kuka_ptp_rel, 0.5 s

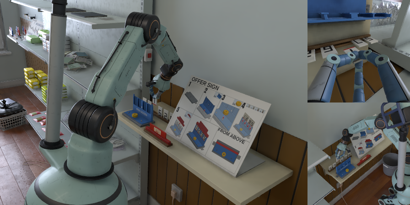R joints -23 32 90 40 43 -64, 494 346 971, 2 54 -84, 52 71 47, 0, tips 0 -7 145, 5 2 145, -10 6 146. Torso joints 263. Base. Camera -404 -780 1527, 57 72 -38, 79 -61 3

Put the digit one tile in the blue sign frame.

PTP_REL {A1 -7.69, A2 -8.89, A3 4.89, A4 -4.61, A5 -1.56, A6 12.09}
GRIP(30.8)
